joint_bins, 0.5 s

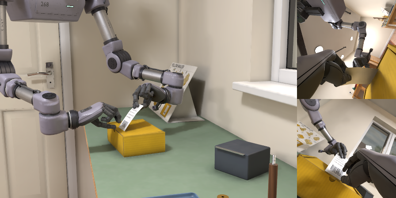R joints -9 2 88 100 -60 -104, 401 -29 901, 42 70 -58, 29 50 82, 11, tips 15 34 124, 22 60 125, 5 60 125, -11 40 66, -27 37 60. L joints 13 8 68 103 -99 -128, 425 66 950, 23 -88 -43, 45 48 -75, 0, tips 15 -39 124, 21 -50 126, 5 -50 125, -12 -43 56, -28 -40 51. Torso joints 680. Base. Camera 1240 -899 1180, -61 78 -16, 79 62 -1

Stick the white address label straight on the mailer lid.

128 128 128 128 128 128 29 128 128 128 128 128 128 128 128 128 128 128 128 128 128 128 138 128 101 125 123 112 0 128 128 128 128 128 128 128 128 128 128 128 128 128 128 128 128 128 128 128
